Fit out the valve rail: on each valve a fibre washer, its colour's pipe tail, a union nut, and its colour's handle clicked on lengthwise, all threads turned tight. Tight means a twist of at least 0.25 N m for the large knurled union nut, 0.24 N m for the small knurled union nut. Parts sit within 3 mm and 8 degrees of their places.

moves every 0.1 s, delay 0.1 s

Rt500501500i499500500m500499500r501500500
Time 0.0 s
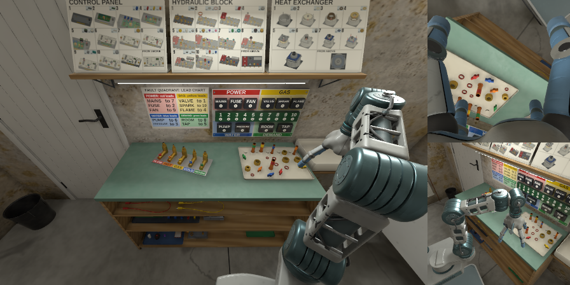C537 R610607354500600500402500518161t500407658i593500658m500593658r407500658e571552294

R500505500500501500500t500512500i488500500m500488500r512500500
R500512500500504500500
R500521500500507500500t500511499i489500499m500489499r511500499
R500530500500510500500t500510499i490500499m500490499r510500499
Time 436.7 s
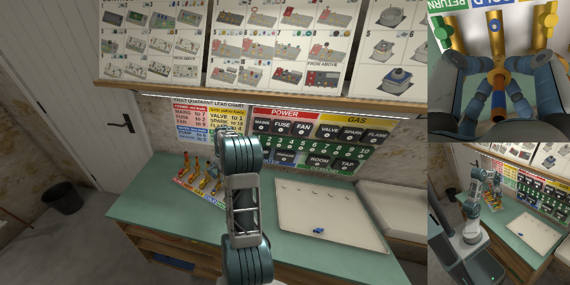C537 R510661387500600500495500600028t500477656i524500656m500524656r477500656e518564323

R501499500500519500500t500499500i501500500m500502500r499500500
R501499500500504500500t500497500i504500500m500504500r496500500
R500500500500492500500t500497500e498502499
R500500500500472500500
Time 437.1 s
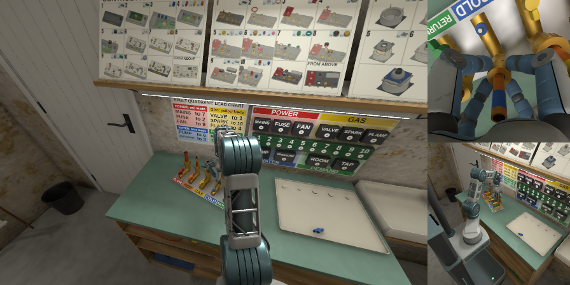C537 R510661387500600500521500598032t500475656i526500657m500526657r475500656e517564323

R500500499500453500500
R500500500500444500500t500498501i501500501m500502501r498500501
R500500500500446500500t500503501i497500501m500497501r502500501
R500499500500463500500t500503501m500497501
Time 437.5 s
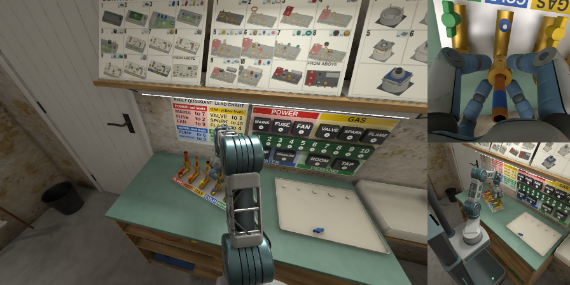C537 R510661387500600500455500589038t500472657i529500657m500528657r472500657e518564323

R500500500500481500500t500504500i496500500m500496500r504500500
R500500500500497500500t500501500i499500500m500499500r500500501
R500500500500509500500t500505498i492500497m500492497r507500497
R500500500500528500500t500510495i484500492m500484492r515500493
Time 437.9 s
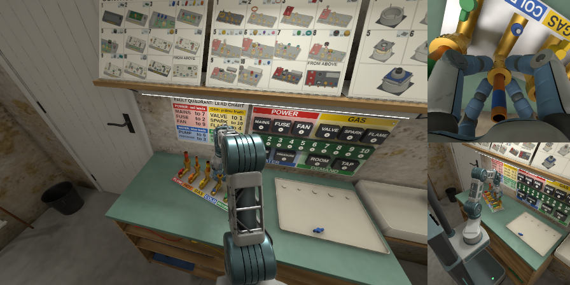C537 R510661387500600500436500577032t500476657i526500657m500526658r475500657e519563323

R500500500500546500500t500512494i481500490m500480490r519500490
R500500500500556500500t500512494i481500490m500480490
R501499500500554500500t500510496i484500493m500484493r515500493e493503497
R501499500500538500500t500503499i495500498m500495498r505500498
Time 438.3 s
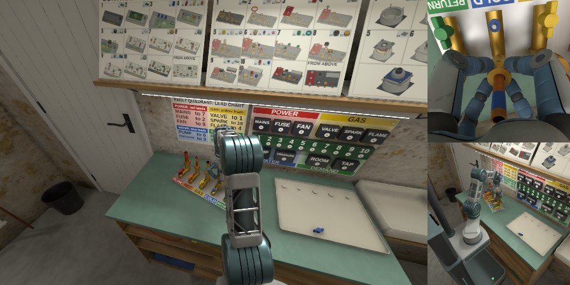C537 R510661387500600500496500600027t500478656i523500656m500524657r477500656e518564323

R501499500500519500500t500499500i501500500m500501500r498500500
R501499500500503500500t500497500i503500500m500503500r496500500
R501500500500491500500t500496500i504500500m500504500r496500500
R500500500500472500500
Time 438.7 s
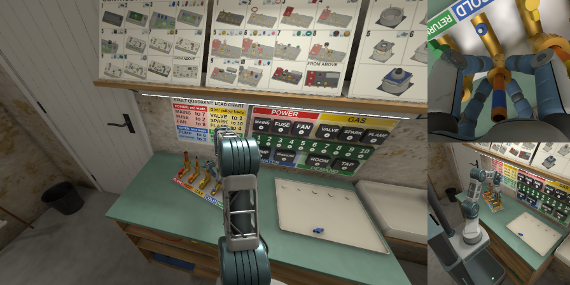C537 R510661387500600500519500598033t500475657i526500657m500526657r474500656e516565322

R500500500500454500500
R500500500500445500500t500498500r498500500
R500500500500446500500t500503501i497500501m500496501r503500501
R500500500500462500500r503500501
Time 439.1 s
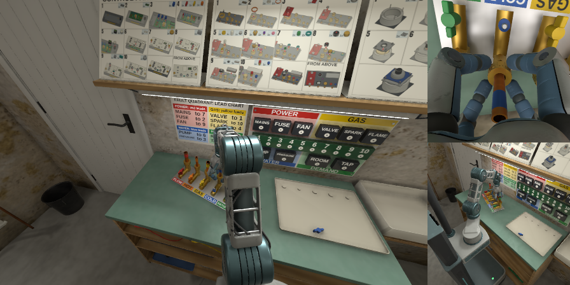C537 R510661387500600500455500589038t500472657i529500657m500529657r472500656e518564323

R500499500500481500500i496500501
R500500499500497500500t500501500i498500500m500499500
R500500500500509500500t500507497i489500495m500488495r510500496
R500500500500528500500t500512494i482500490m500481490r517500491
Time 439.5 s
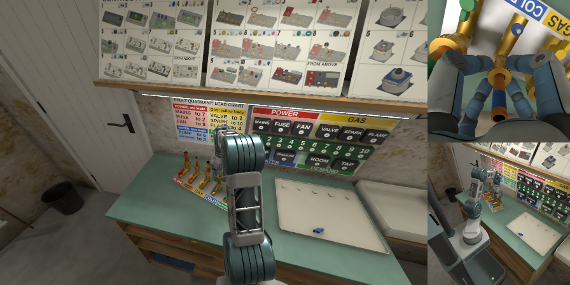C537 R510661387500600500436500576032t500475658i526500658m500526658r475500657e519563323

R500500500500546500500t500510495i484500492m500483492r515500493
R500499500500555500500t500510495i483500492m500482491r515500492
R500499500500553500500t500513494i478500489m500477488r520500490
R501499500500534500500t500516492i474500486m500473485r524500487
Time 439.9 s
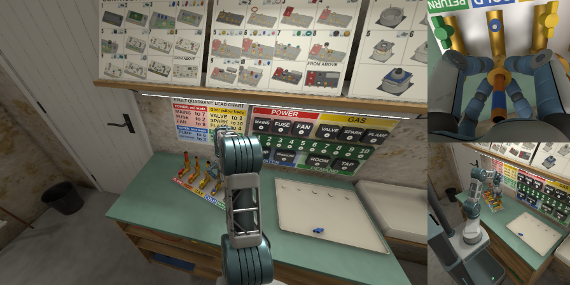C537 R510661387500600500495500600028t500477656i524500657m500524657r477500656e518564323

R501499500500513500500t500518491i471500484m500470483r527500485
Rt500516492i475500486m500474486r524500487
Rt500512494i480500490m500479489r518500490
R501499500500501500500t500509496i485500493m500484492r514500493
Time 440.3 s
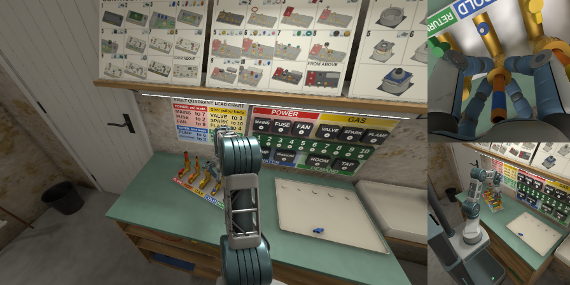C537 R510661387500600500516500599028t500478656i524500657m500524657r477500656e517564323

R501499500500504500500t500503499i495500498m500494498r505500498
R501499500500506500500t500499500i501500500m500501500r499500500
R500499500500501500500t500497500i503500500m500503500r497500500
R500499500500492500500t500496500i503500500m500504500r496500500e498502498
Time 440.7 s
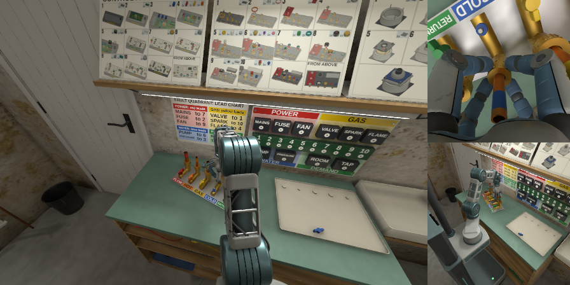C537 R510661387500600500521500598031t500476657i526500657m500526657r476500657e517564323

R500500500500472500500
R500500500500454500500
R500500500500445500500t500499500i501500500r498500500
R501500500500447500500t500503501i496500500m500495500r503500501
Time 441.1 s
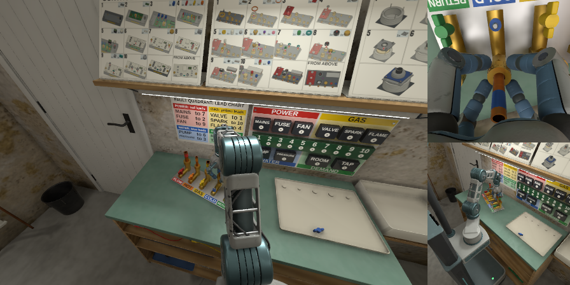C537 R510661387500600500474500597038t500472657i528500657m500529657r472500657e517564323

R500500500500462500500m500495500r503500501
R500500500500481500500t500504501m500495500
R500500499500497500500t500501500i499500500m500499500r501500500
R500500499500509500500t500507496i488500495m500488495r511500495
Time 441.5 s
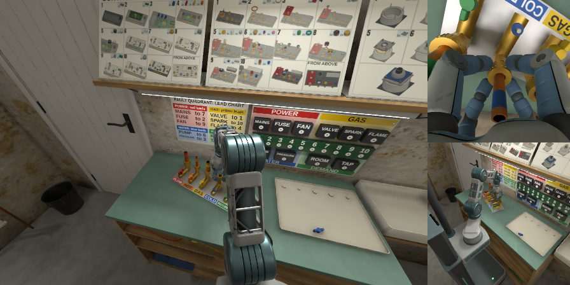C537 R510661387500600500434500575032t500475658i526500658m500526658r475500657e519563323

R500500500500528500500t500513493i479500490m500479489r519500490
R500500500500546500500i479500490m500477489r520500490
R500499500500555500500i480500490m500478489
R500499500500554500500t500510496i483500492m500482492r516500493
